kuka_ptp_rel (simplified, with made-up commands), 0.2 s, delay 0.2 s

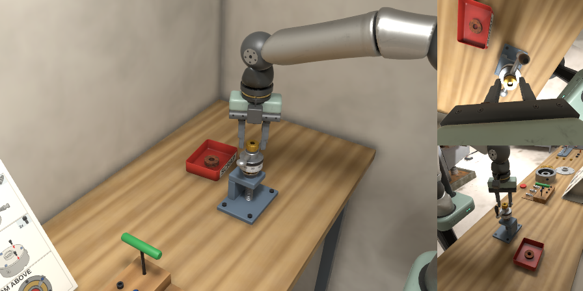R joints -12 17 -11 94 3 69 63, 538 24 179, 0 0 -100, -89 -46 0, 39. Torso joints 453. Camera 146 790 747, 44 -70 -56, -84 -55 2

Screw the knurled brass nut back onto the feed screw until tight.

PTP_REL {A1 2.98, A2 -0.09, A3 3.66, A4 0.00, A5 -1.05, A6 -0.03, A7 -23.56}
